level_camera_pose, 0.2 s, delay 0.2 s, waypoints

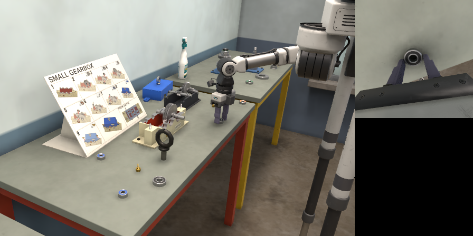R 211 552 1295, 0 100 0, 66 0 75, 44. Base. Camera 569, 2 40 92, 100 -5 0
R553638574500600500566500575044 B500500500

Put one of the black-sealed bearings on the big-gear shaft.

R553638574500600500566500575041 B499500500
